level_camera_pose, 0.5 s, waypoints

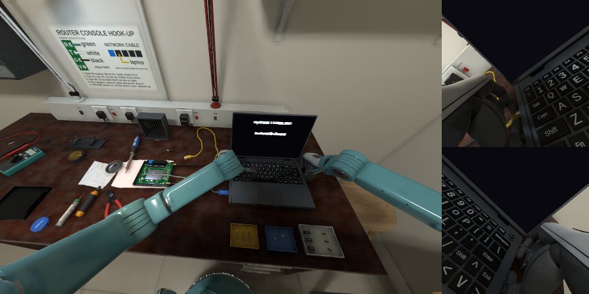R 347 529 350, 0 100 0, 7 0 100, 10, tips 17 27 107, 17 68 108, 6 35 76. L 21 530 371, 0 100 7, 14 7 -99, 0, tips 16 -35 106, 19 -58 109, 5 -41 64. Base. Head 3 47. Camera 1280, 0 73 69, 100 0 0
R587632337500600500507500600010t500500500i500500500m500500500 L505632343500600507514507401000t500500500i500500500m500500500 B500500500 E500500

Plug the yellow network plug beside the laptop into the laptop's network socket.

Rt500500499m500500499 L505633343500600507514507401005t500505501i500496500 E499500
